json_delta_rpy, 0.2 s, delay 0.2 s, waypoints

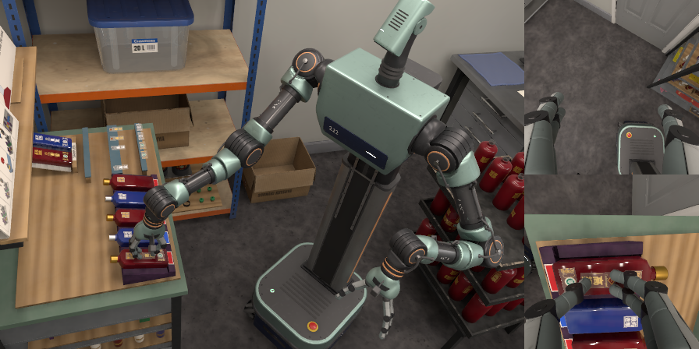R 685 -301 93, 23 -13 -96, 83 -49 26, 25, tips 0 -37 146, 12 6 146, -12 4 146. L 420 311 212, 43 0 -90, 0 -100 0, 126, tips 0 75 145, 12 -74 147, -12 -74 147. Base. Camera 1157 427 1331, -58 -41 -71, -67 73 13

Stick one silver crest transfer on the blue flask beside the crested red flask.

{"right": {"position": {"x": -4.6, "y": 2.6, "z": 18.9}, "rotation": {"roll": -0.1, "pitch": -0.2, "yaw": 0.0}, "thumb": {"thumb_x": 0.0, "thumb_y": 0.0, "thumb_z": 0.5}, "index": {"index_x": 0.0, "index_y": 0.3, "index_z": 0.2}, "middle": {"middle_x": 0.0, "middle_y": -0.2, "middle_z": 0.0}}, "left": {"position": {"x": 0.9, "y": -0.3, "z": -0.1}, "rotation": {"roll": 0.3, "pitch": 0.3, "yaw": 0.0}}, "base": {"forward": 0.0, "left": 0.5, "turn_left": 0.0}}
